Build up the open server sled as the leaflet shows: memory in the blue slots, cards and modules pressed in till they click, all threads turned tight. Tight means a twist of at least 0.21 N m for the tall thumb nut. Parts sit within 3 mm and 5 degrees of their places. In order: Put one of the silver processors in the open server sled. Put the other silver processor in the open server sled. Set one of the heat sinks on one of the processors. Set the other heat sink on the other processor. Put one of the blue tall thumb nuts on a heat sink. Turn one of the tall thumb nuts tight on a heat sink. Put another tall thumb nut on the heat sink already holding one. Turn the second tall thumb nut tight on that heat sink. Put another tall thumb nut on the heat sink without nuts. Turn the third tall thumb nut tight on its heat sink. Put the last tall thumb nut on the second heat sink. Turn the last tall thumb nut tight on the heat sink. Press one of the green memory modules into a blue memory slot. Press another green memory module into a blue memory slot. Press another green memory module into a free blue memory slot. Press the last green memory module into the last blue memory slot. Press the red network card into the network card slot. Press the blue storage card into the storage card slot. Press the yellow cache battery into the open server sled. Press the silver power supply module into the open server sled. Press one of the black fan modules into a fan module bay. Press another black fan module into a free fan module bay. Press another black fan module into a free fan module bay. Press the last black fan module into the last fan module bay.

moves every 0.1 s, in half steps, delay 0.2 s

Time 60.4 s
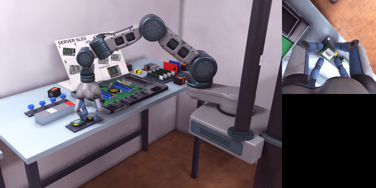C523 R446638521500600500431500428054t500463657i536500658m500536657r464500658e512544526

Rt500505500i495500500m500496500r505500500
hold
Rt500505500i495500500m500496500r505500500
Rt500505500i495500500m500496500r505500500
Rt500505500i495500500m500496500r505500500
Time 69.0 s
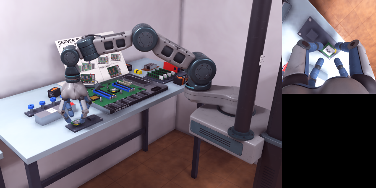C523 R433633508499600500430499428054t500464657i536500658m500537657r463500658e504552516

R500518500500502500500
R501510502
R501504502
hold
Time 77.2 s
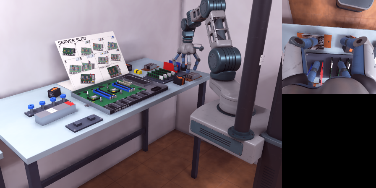C523 R573626654499600499400499494094t500444658i557500658m500557658r443500658e586531588

R525530515502506499500
R506516505
R501502502500500500500
hold
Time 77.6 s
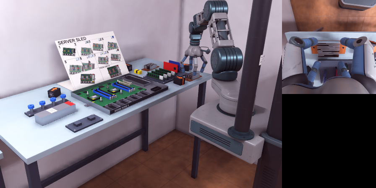C523 R583632660500600500400500500094t500444658i557500658m500557658r443500658e592536595

hold
R499514498
R500524500
R502526499
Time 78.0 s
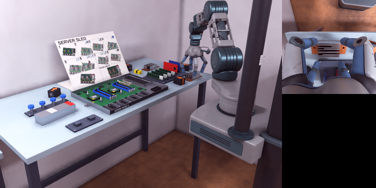C523 R583632660500600500400500499094t500444658i557500658m500557658r443500658e592536595

R502520499
R502512499
R500506500
R500502500
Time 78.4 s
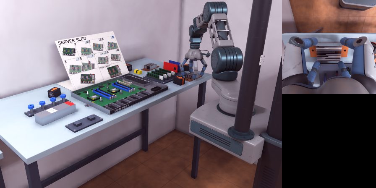C523 R583637659500600500400500499094t500444658i557500658m500557658r443500658e592537597

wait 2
Rt500505500i495500500m500495500r505500500
hold
Rt500505500i495500500m500495500r505500500
Rt500505500i495500500m500495500r505500500
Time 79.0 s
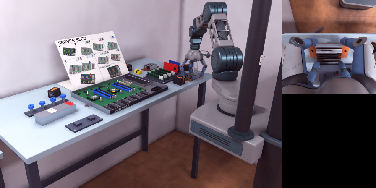C523 R584638659500600500400500499093t500444658i556500658m500556658r444500658e592538597

Rt500505500i495500500m500495500r505500500
Rt500499500i495500500m500500499r501500500
Rt500504499i494500499m500494499r506500499
Rt500510498i486500497m500484497r516500497
Rt500517496i477500494m500475494r525500494
Ri476500493m500475493r525500493
Ri477500494m500476494r524500494
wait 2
R494474499500504500500
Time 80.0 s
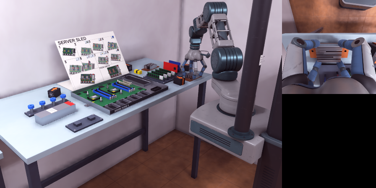C523 R584638659500600500400500499079t500451657i548500657m500549657r451500657e592538597

R487448495500508500500
R460430481502516499500
R436430466502526499500
R412446456500532500500
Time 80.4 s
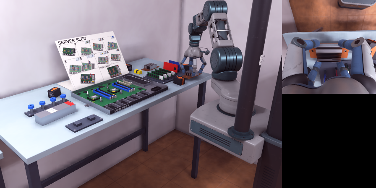C523 R582631659500600500400500503079t500451657i548500657m500549657r451500657e591536595

R403464450498536501500
R400480449498538501500
R397490449500540500500
R396496447500540500500
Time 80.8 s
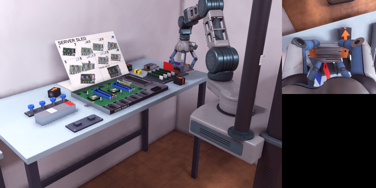C523 R563622650500600500404500527079t500451657i548500657m500549657r451500657e583530586

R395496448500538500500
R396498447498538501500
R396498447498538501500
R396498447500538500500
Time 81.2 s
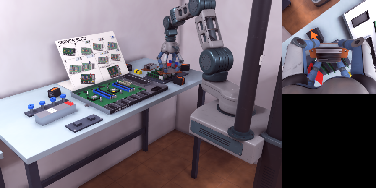C523 R541621639500600500415500553079t500451657i548500657m500549657r451500657e571528579

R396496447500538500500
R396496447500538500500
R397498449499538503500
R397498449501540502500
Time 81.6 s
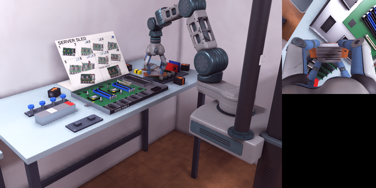C523 R520621628501600500433500574079t500451657i548500657m500549657r451500657e559528574

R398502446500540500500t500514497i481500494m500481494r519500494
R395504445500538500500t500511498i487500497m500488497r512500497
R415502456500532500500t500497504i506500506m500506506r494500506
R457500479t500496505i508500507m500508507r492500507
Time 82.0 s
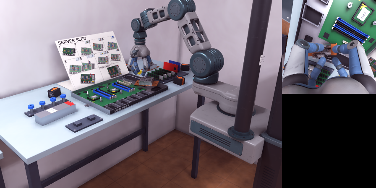C523 R498621617501600500457500590037t500469653i524500651m500525651r476500651e546531569

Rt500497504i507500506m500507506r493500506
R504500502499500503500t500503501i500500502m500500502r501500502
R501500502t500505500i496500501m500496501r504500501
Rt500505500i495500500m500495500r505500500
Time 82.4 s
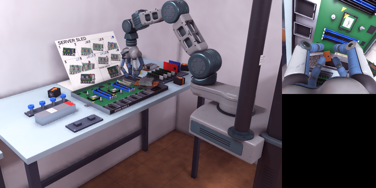C523 R490621613501600500467500594043t500468658i529500657m500530657r471500657e539533566

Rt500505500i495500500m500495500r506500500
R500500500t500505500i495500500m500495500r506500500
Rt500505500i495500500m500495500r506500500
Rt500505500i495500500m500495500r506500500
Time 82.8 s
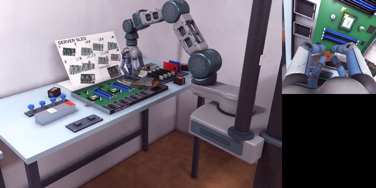C523 R490621613500600500467500594032t500474658i524500657m500524657r477500658e540533567

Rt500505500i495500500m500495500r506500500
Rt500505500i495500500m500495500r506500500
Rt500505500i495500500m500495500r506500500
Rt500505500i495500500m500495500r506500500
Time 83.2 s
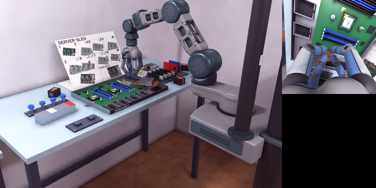C523 R489621613500600500467500594020t500480658i518500658m500519658r483500658e540533567

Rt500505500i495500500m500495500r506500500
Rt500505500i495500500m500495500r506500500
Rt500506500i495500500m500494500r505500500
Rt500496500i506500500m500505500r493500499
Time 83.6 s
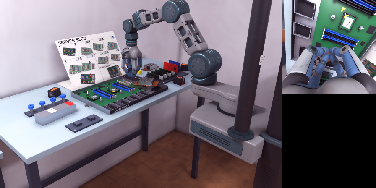C523 R489621613500600500467500594009t500486658i513500658m500514658r489500658e540533567

R507498503t500483499i518500499m500517499r480500498
R512498504502498499500t500471499i530500499m500529499r469500498
R516498506t500464499i537500499m500536499r462500499
R513498505501496497500t500471500i531500500m500530500r469500500
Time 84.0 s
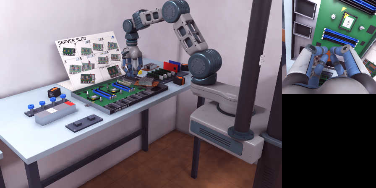C523 R490621614500600500467500594025t500477658i521500658m500522658r480500658e540533567

R513500505502496496500m500519499
R513500505
R514500503502498499500
R513498505502498499500
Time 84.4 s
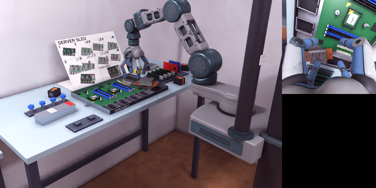C523 R493621615502600502464499593092t500444658i555500658m500554658r446500658e541532566

R513500505503496498500
R513500505
R515500504501498497500
R516500506501498497500
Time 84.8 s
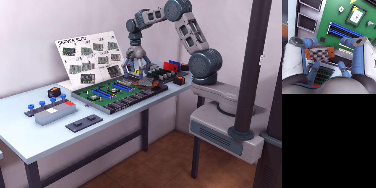C523 R496621616503600503462498593095t500443658i557500658m500556657r444500658e542531566

R514500507502496499500
R513500505503496498500
R515500504
R515502504501498497500
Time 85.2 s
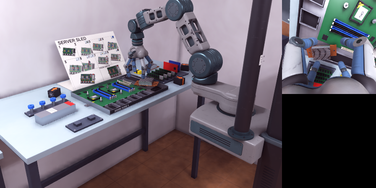C523 R499621617504600504460498592095t500443658i557500658m500556657r444500658e544531566

R513502505501496497500
R513502505
R513502505503498498500
R513500505503498498500
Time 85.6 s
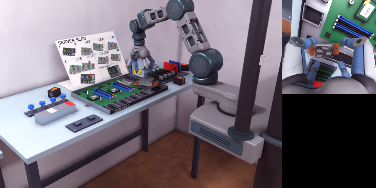C523 R502621618506600505458498591095t500443658i557500658m500556657r444500658e545530566

R513502505
R515504504501498497500
R516504506501496497500
R513504505502496499500
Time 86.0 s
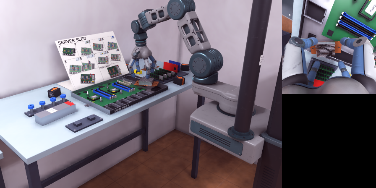C523 R505622619507600507457497590095t500443658i557500658m500556657r444500658e546530566

R511506505502498499500
R509510503502498499500
R508512502501498497500
R507512503502498499500
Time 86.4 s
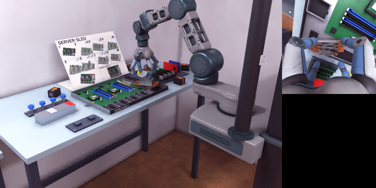C523 R508623620508599508455497589095t500443658i557500658m500556657r444500658e547529566

R504514502
R502514499
R500508500
hold
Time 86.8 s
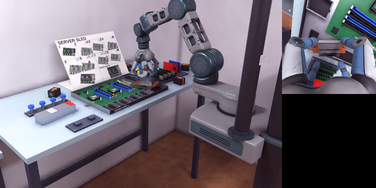C523 R509626621508599509454496589095t500443658i557500658m500556657r444500658e547530567

R500500500
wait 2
R501518502
R502536503
R502536503
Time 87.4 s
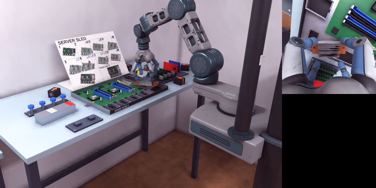C523 R509627621508599509454496589095t500443658i557500658m500556657r444500658e546530567

R503524501
R503512501
R501506502
hold
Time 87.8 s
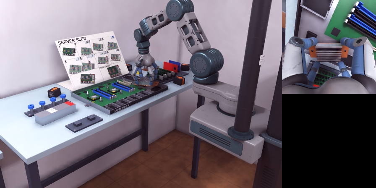C523 R509633621508599509454496589095t500443658i557500658m500557657r444500658e545532569

R500500500
Rt500505500i495500500m500495500r505500500
hold
Rt500505500m500495500
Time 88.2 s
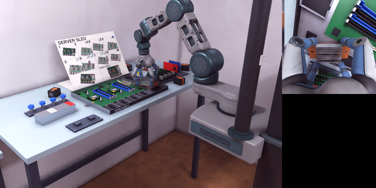C523 R510634621508599509454496589095t500443658i557500658m500556657r444500658e545532569

Rt500505500i495500500m500495500r505500500
Rt500505500i495500500m500495500r505500500
Rt500500499i499500500m500499500r501500500
Rt500509498i486500497m500486497r514500497
Rt500519495i472500492m500472492r529500492
Rt500527492i461500486m500461487r539500486
Rm500463487
Rt500524493
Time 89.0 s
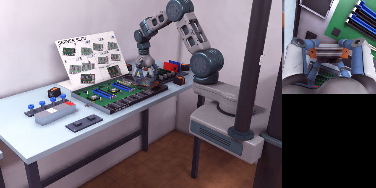C523 R510634621508599509454496589079t500451657i549500657m500549657r451500657e545532569

Ri464500487
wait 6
R492478496500502500500
R479458490498508501500
R450454476498516504500
R425464464497522507500
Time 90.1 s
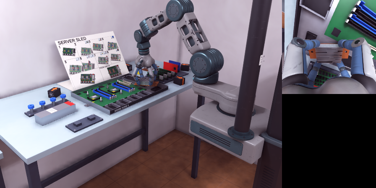C523 R509633621508599509455496589078t500452657i548500657m500548657r451500657e545532569

R406476458497526507500
R402486455496530505500
R401496454495530506500
R401500454496530508500
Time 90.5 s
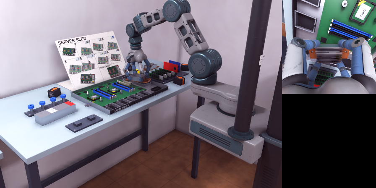C523 R495625615506600506468496595078t500452657i548500657m500548657r451500657e539533565

R405502456496528508500
R414506459496526505500
R440516473496518505500
R465520485498510504500
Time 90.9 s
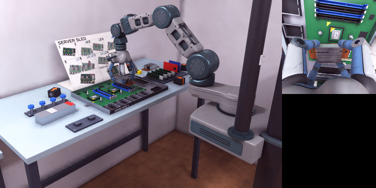C523 R474625605502600501490499599078t500452657i548500657m500548657r451500657e528539563

R485512496
hold
R500498500
hold
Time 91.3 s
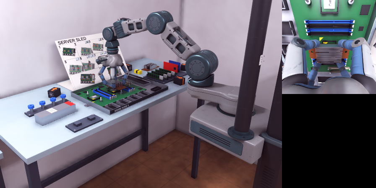C523 R465629601501600500499501600078t500452657i548500657m500548657r451500657e522545562

hold
hold
hold
R502502499500502500500
R502506499
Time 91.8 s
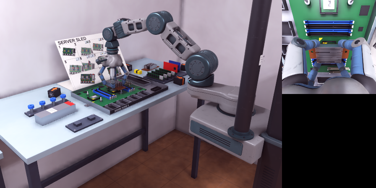C523 R465629601500600500499500600078t500452657i548500657m500548657r451500657e522545562

R502508499
R500508500
R500508500
R500508500
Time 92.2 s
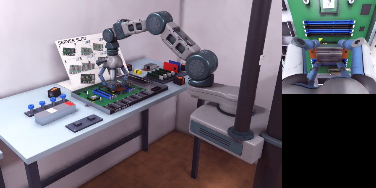C523 R465631601501600500500500600078t500452657i548500657m500548657r451500657e522545562

R502508499
R502508499
R500506500
R500502500
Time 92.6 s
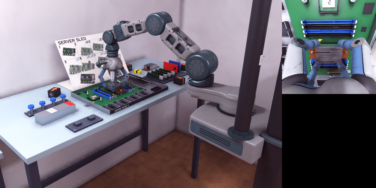C523 R465633601501600499500501600078t500452657i548500657m500548657r451500657e522546563

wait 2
R502502499t500513498i479500495m500479495r522500495
Rt500501500i498500500m500498500r502500500
Rt500498500i502500500m500502500r498500500
Rt500496500i504500500m500504500r496500500
Rt500495500i506500500m500505500r494500500
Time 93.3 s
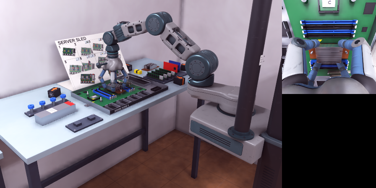C523 R465634601500600500500500600080t500451657i550500657m500550657r450500658e521546563

Rt500494500i505500500m500505500r494500500
Ri504500500r496500500
Rt500499500i502500500r499500500
R500490500
